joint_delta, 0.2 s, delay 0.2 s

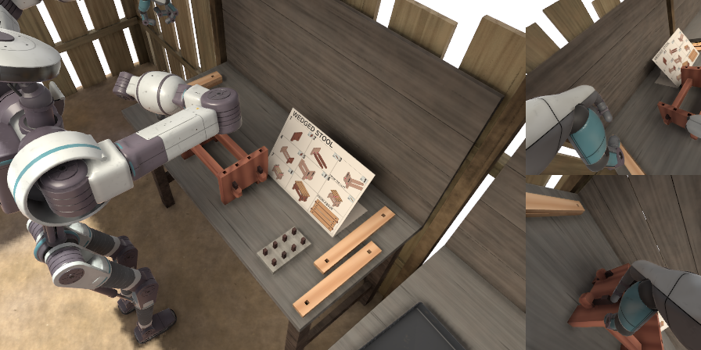R joints 99 -2 -105 110 51 -114 102, 483 169 175, 3 -44 -90, 100 1 2, 14, tips 21 33 153, 23 79 154, 8 54 93. L joints 127 81 -95 116 94 -67 12, 600 387 470, 0 0 -100, -91 42 0, 19, tips 24 -30 133, 25 -85 135, 9 -54 92. Torso joints 530. Base. Camera 52 -950 1323, 37 48 -79, 79 -62 0

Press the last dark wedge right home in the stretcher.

R495506493497502511496505t500500500i499509502m500500500 L502498501498501499500501t500500500i500500500m500500499 T499 B500500500
